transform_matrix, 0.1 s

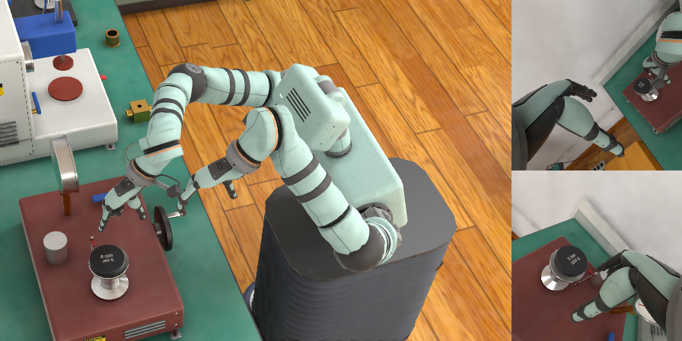R 638 50 243, -3 5 -100, 100 4 -3, 53, tips 13 -6 105, 12 84 105, 6 37 62. L 519 212 467, 0 0 -100, -100 0 0, 81, tips 13 10 103, 18 -89 104, 3 -89 105. Camera 910 1103 1685, -31 -58 -75, -93 36 10
right matrix: -0.035 0.999 -0.033 0.638 0.998 0.037 0.053 0.050 0.054 -0.031 -0.998 0.243; gripper: 0.053; thumb: 0.013 -0.006 0.105; index: 0.012 0.084 0.105; middle: 0.006 0.037 0.062
left matrix: 0.001 -1.000 -0.002 0.519 -1.000 -0.001 0.000 0.212 0.000 0.002 -1.000 0.467; gripper: 0.081; thumb: 0.013 0.010 0.103; index: 0.018 -0.089 0.104; middle: 0.003 -0.089 0.105

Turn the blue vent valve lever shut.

right matrix: -0.034 0.997 -0.071 0.616 0.999 0.036 0.031 0.010 0.034 -0.070 -0.997 0.230; thumb: 0.012 -0.005 0.105; index: 0.013 0.084 0.105
left matrix: 0.001 -1.000 -0.003 0.519 -1.000 -0.001 0.002 0.212 -0.002 0.003 -1.000 0.467
